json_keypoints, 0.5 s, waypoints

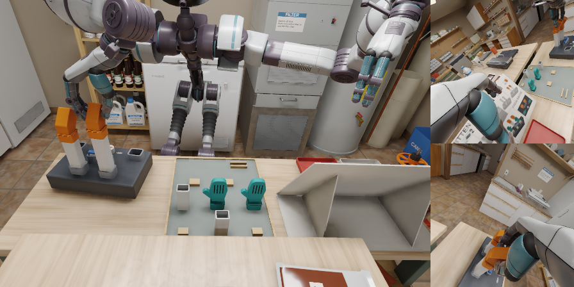R 748 -113 270, 1 0 -100, 1 -100 0, 28, tips 21 33 152, 34 81 154, 9 81 154. L 621 573 354, 1 0 -100, -91 42 0, 119, tips 22 14 152, 30 -130 154, 6 -130 154. Base. Camera 1287 248 608, -80 -7 -59, -12 99 5
{"right": {"points": [746.6, -113.1, 389.6, 747.8, -88.9, 269.7, 748.1, -136.9, 269.6], "thumb": [21.1, 32.7, 152.4], "index": [34.3, 81.0, 154.3], "middle": [8.8, 81.1, 154.0]}, "left": {"points": [620.2, 573.0, 474.1, 557.9, 602.4, 353.8, 684.1, 544.3, 354.5], "thumb": [21.5, 13.7, 151.9], "index": [29.9, -129.7, 153.6], "middle": [5.8, -130.2, 154.5]}, "base": [0.0, 0.0, 0.000]}

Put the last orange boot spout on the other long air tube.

{"right": {"points": [747.8, -113.6, 370.1, 747.7, -95.7, 250.3, 748.0, -128.9, 249.9], "thumb": [24.1, 58.7, 144.4], "index": [31.7, 68.2, 150.8], "middle": [8.5, 69.6, 149.6]}, "left": {"points": [620.4, 572.8, 473.9, 558.1, 602.2, 353.6, 684.4, 544.1, 354.3]}, "base": [-0.1, 0.0, 0.000]}
